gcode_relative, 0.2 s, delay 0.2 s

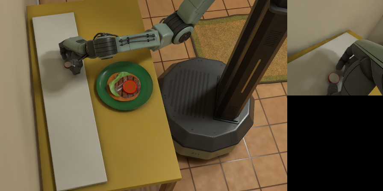R 628 349 23, 24 18 -95, 68 -73 3, 23, tips 22 27 129, 22 85 131, 8 52 90, -13 48 80. Camera 293 1211 1423, 2 -49 -87, -98 -17 8

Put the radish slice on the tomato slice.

G91 G1 X0.0 Y0.0 Z0.0 A0.0 B0.0 C0.0 S21.3
M100 (thumb) 0.0 2.1 -0.4
M100 (index) -0.6 -2.7 -0.2
